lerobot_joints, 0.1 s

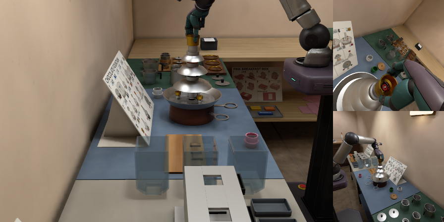R joints 34 37 69 89 112 -95 -63, 550 -10 349, 1 0 -100, 24 -97 1, 42, tips 15 18 124, 24 75 125, 6 75 125, -10 42 56, -22 41 51. Torso joints 688. Base. Camera 685 1435 642, -2 -92 -39, -100 2 -1
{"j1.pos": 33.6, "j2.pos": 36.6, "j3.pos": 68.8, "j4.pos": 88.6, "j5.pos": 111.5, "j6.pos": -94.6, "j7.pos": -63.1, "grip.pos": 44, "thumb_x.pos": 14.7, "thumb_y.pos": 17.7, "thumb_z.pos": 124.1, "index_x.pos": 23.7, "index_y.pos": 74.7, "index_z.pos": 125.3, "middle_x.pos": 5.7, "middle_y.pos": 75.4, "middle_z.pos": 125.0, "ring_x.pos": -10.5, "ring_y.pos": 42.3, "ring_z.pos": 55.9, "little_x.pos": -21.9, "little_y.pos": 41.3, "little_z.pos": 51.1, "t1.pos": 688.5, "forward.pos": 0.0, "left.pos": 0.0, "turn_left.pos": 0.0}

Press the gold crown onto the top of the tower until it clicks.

{"j1.pos": 33.6, "j2.pos": 37.0, "j3.pos": 68.5, "j4.pos": 89.3, "j5.pos": 111.2, "j6.pos": -94.0, "j7.pos": -62.4, "grip.pos": 28, "thumb_x.pos": 18.3, "thumb_y.pos": 52.5, "thumb_z.pos": 113.1, "index_x.pos": 21.9, "index_y.pos": 56.4, "index_z.pos": 120.3, "middle_x.pos": 5.4, "middle_y.pos": 56.9, "middle_z.pos": 119.0, "ring_x.pos": -10.7, "ring_y.pos": 42.6, "ring_z.pos": 55.6, "little_x.pos": -21.4, "little_y.pos": 41.1, "little_z.pos": 51.6, "t1.pos": 688.5, "forward.pos": -0.1, "left.pos": -0.1, "turn_left.pos": 0.0}
